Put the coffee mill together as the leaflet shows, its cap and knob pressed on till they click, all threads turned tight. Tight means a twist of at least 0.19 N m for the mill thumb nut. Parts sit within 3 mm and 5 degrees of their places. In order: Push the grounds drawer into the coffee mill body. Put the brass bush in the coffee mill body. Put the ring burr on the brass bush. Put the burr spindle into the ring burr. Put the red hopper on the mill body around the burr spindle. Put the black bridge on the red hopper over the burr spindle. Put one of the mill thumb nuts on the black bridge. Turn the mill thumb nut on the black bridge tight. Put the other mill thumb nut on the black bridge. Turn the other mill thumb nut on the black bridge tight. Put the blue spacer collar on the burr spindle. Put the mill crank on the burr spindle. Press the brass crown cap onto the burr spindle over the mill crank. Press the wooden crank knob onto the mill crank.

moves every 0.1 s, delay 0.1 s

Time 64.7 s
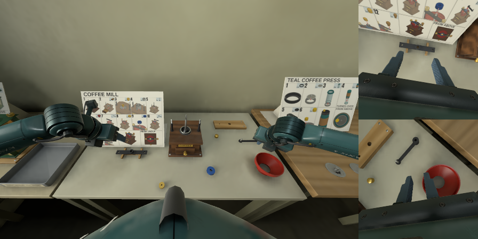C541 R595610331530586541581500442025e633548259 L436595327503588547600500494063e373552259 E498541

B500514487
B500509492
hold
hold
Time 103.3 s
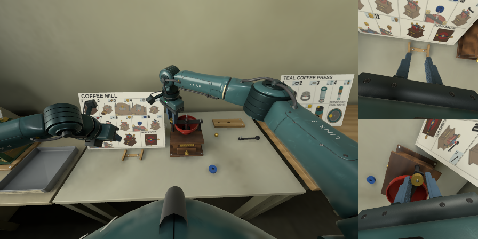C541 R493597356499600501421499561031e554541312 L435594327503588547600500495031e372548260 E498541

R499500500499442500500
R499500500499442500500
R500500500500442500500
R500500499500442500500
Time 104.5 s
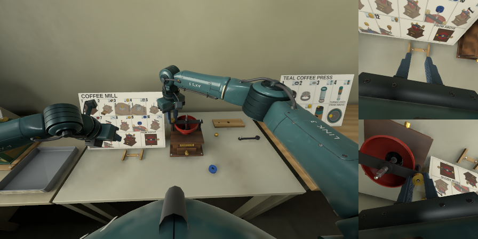C541 R493597356499600499408499461023e554541313 L435594327503588547600500495031e372548260 E498541

R500500501501560501500
R499500501501559501500
R499500501501559501500
R499500501501559501500
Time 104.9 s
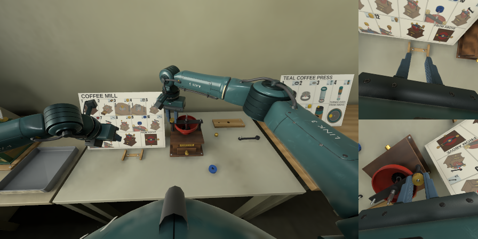C541 R493597356499600500412499548023e554541313 L435594327503588547600500495031e371548260 E498541

R499500501501558501500
R499500501501558501500
R498500501502559501500
R498500502502559501500
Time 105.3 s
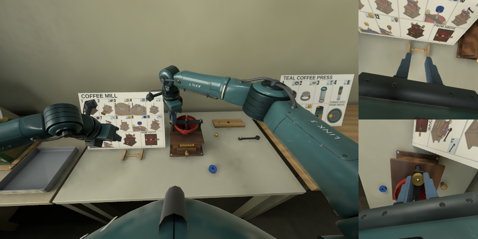C541 R493597356500600500472500596023e554541313 L435594327503588547600500495031e371548260 E498541

R498500502502559501500
R498500502502559501500
R499500502502558501500
R499500503502558500500
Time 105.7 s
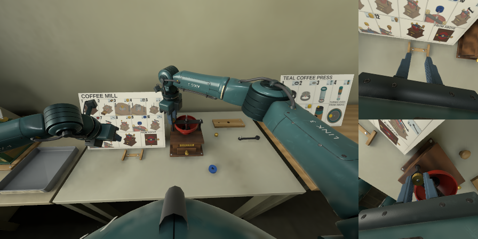C541 R493597356501600500566500575023e553541313 L435594327503588547600500495031e371548260 E498541

R499500503502559500500
R499500503502559500500
R500500502502559500500
R500500501501559500500
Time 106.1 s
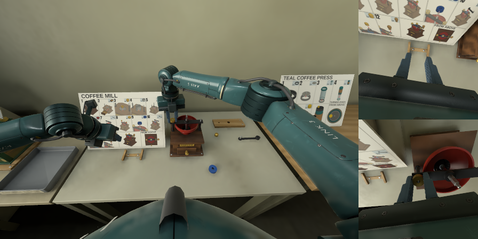C541 R493597356501600499600499506022e553541312 L435594327503588547600500495031e372548260 E498541

R500500501501559500500
R499500501501559500500
R499500501501559500500
R499500501501559500500
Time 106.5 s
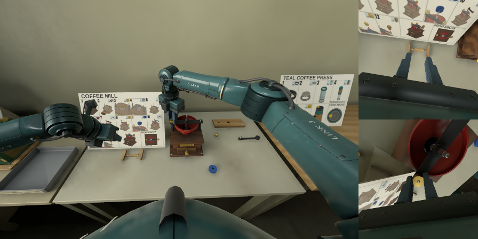C541 R493597356501600498558498419022e553541313 L435594327503588547600500495031e371548260 E498541

R499500501501559500500
R498500501501559500500
R498500501501554500500
R498500502501533500500
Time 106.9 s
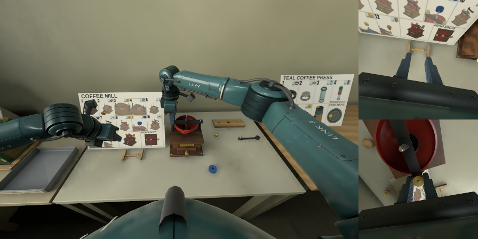C541 R493597356500600498475498403022e553541313 L435594327503588547600500495031e371548260 E498541

R498500502501511501500
hold
hold
R498500502501500500510
R498500502501500500509
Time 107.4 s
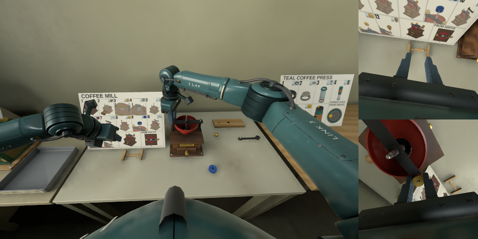C541 R493597356500600498465498406022e553542313 L435594327503588547600500495031e371548260 E498541

hold
hold
R500500499500495500500
R501500500500475500500
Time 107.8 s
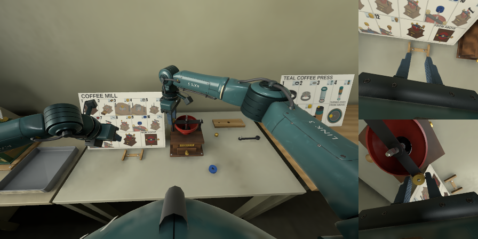C541 R493597356500600498465498406031e553541312 L435594327503588547600500495031e372548260 E498541

R500500500500453500500
R500500500500443500500
R500500500499441500500
R501500500499441499500
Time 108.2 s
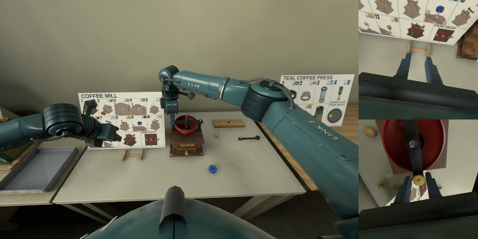C541 R493597356500600499524499403031e553541312 L435594327503588547600500495031e372548260 E498541

R500500500500442499500
R500500500500442500500
R500500500499442500500
R500500501499442499500
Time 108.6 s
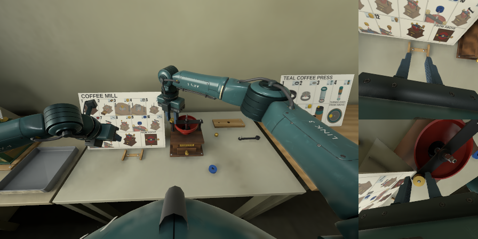C541 R493597356501600499591499458031e553541312 L435594327503588547600500495031e372548260 E498541

R500500500500441499500
R500500500500441500500
R500500501499441500500
R500500500499442500500
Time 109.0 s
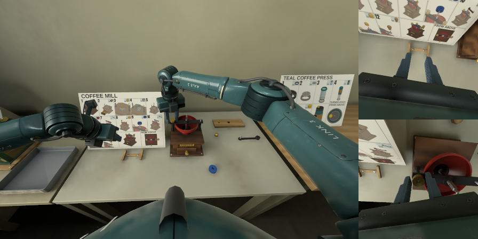C541 R493597356501600501589498545031e553541312 L435594327503588547600500495031e372548260 E498541

R500500500499446500482
R500500500500467500500
R500500500500488500500
hold
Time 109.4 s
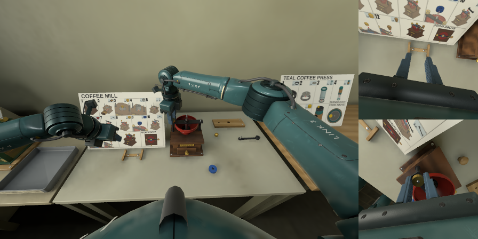C541 R493597356500600501536499593023e554541313 L435594327503588547600500495031e372548260 E498541

R501500502500505500500
R501500501501526500500
R501500501501548500500
R501500501501558500500
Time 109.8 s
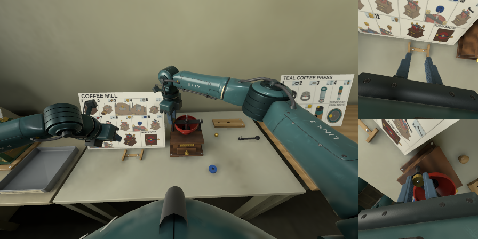C541 R493597356500600501549499587022e554541313 L435594327503588547600500495031e372548260 E498541

R501500501501558500500
R501500501501558500500
R500500500501559500500
R500500500501558500500
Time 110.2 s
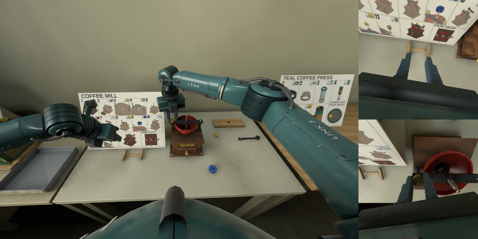C541 R493597356501600499599499517022e553541312 L435594327503588547600500495031e372548260 E498541

R500500500501558500500
R499500500501559500500
R499500500501558500500
R499500500501558500500
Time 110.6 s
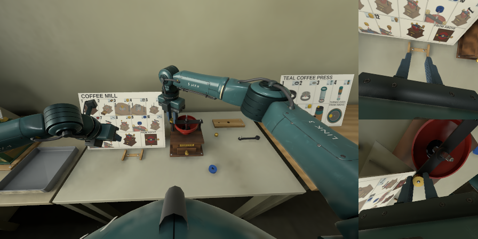C541 R493597356501600498567498426022e553541313 L435594327503588547600500495031e371548260 E498541

R498500501501558500500
R498500501501559500500
R498500501502554500500
R498500502502534500500
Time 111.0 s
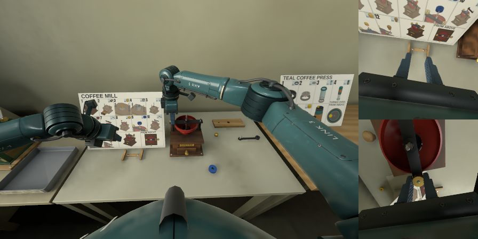C541 R493597356500600498495498400022e553542313 L435594327503588547600500495031e371549260 E498541

hold
hold
hold
R498500502501500501512
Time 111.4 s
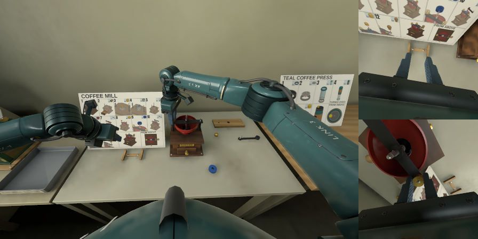C541 R493597356500600498466498406022e553542313 L435594327503588547600500495031e371549260 E498541

hold
hold
hold
R500494500
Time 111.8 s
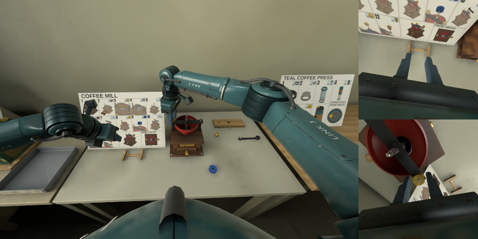C541 R493597356499600499466498406034e554541312 L435594327503588547600500495031e372548260 E498541

R500483500
R507475500500496498507
R519472500499488496500
R533471499498480495500
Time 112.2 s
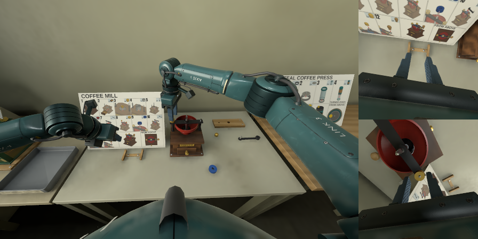C541 R497588356502600498474499404041e556536312 L435594327503588547600500494031e372548260 E498541

R543473499499474493500
R550476500500470491500
R553480500500468490500
R555485501501467490500
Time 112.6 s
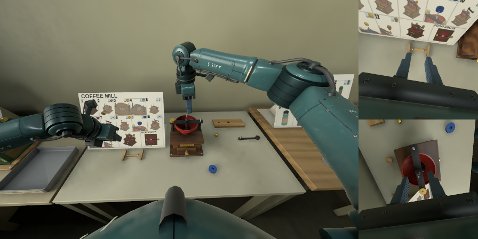C541 R515578356512599501512500401041e566531312 L435594327503588547600500494031e372548260 E498541

R555493502502467491500
R554503502503467492500
R553511502504467492500
R551516502505467493500
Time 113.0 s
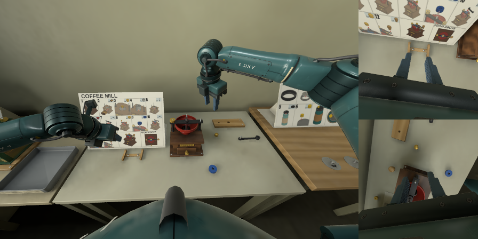C541 R542577357522596518564500423041e591529304 L435594327503588547600500494031e372548260 E498541

R549519502506468494500
R548522502507469495500
R547522502507469496500
R547522502507469497500
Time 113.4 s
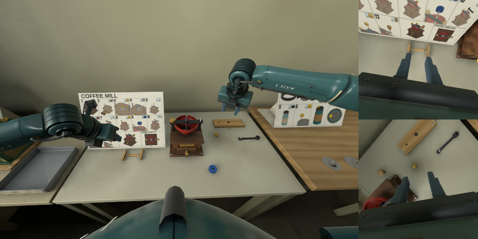C541 R561585358517592535590500456041e608533294 L435594327503588547600500494031e372548260 E498541

R546521501508469498500
R546522501508469499500
R545522501508468500500
R542520500507470501500
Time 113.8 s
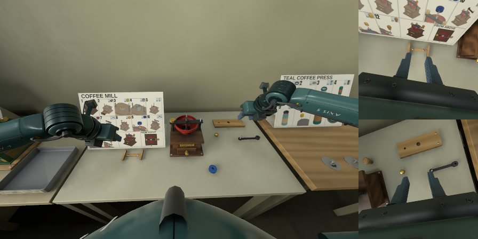C541 R584596358496586551600500509041e628541268 L435594327503588547600500494031e372548260 E498541

R537517500507474502500
R532515500506477502500
R527513500505481502500
R520509500504486502500
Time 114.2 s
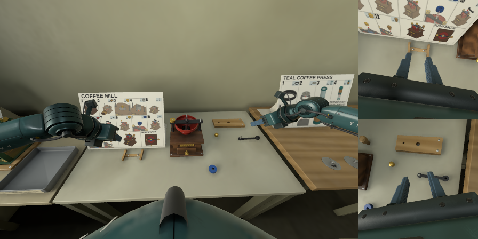C541 R598602358476581554592500540041e632543259 L435594327503588547600500494031e372548260 E498541

R510504500502492501500
R503501500501497500500
hold
hold
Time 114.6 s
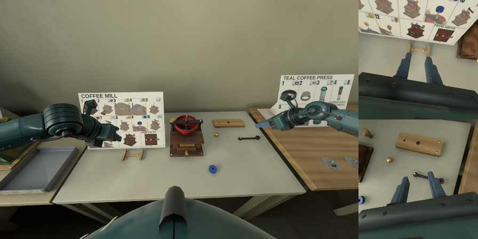C541 R602604358470579554587500549041e632544257 L435594327503588547600500495031e372548260 E498541

hold
B500498505
B500495515
B500491526
B499488535
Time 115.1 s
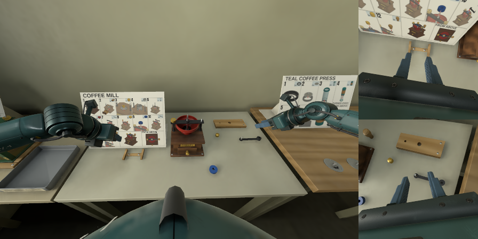C541 R602604358470579554587500549041e633544258 L435594327503588547600500494031e372549258 E498541

B499485544
B500482552
B500479560
B500477566
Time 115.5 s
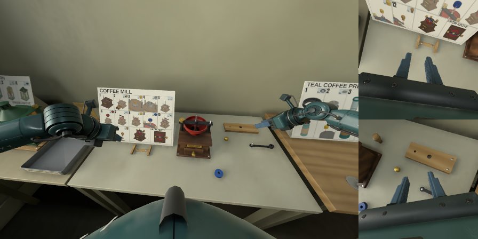C541 R602604358470579554587500549041e632544257 L435594327503588547600500495031e372549260 E498541

B500475571
B500474575
B500474578
B500474578
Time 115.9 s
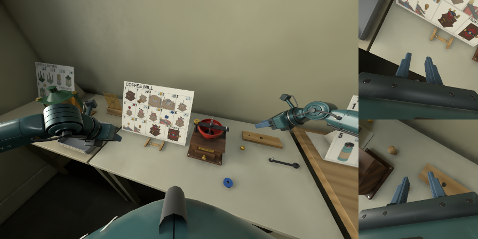C541 R602604358470579554587500549041e632544257 L435594327503588547600500495031e372548260 E498541

B500474578
B500474576
R500500500 B500475572
B500476568
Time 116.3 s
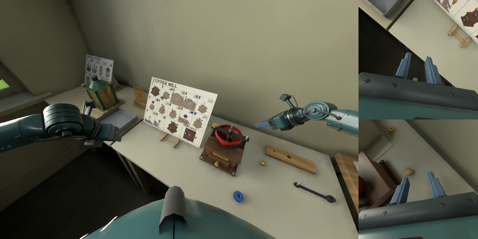C541 R602604358470579554587500549041e632544257 L435594327503588547600500494031e372548260 E498541

B500479562
B500482555
B500484547
B500487537
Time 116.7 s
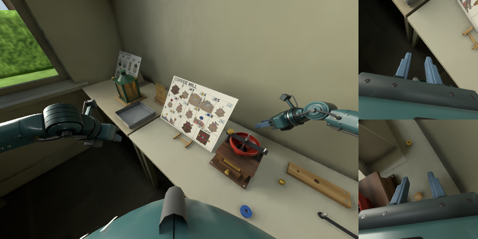C541 R602604358470579554587500549041e632544257 L435594327503588547600500494031e371548260 E498541

B500490528
B500494518
B500497509
hold
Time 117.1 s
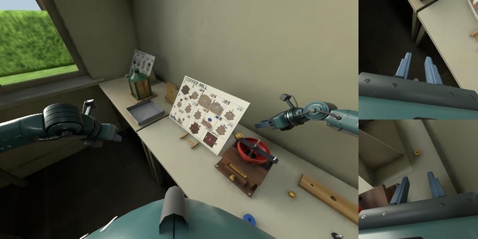C541 R602604358470579554587500549041e632544257 L435594327503588547600500494031e371548260 E498541

hold
R495505508500499500500
R490511518499498499500
R485518529498498499500
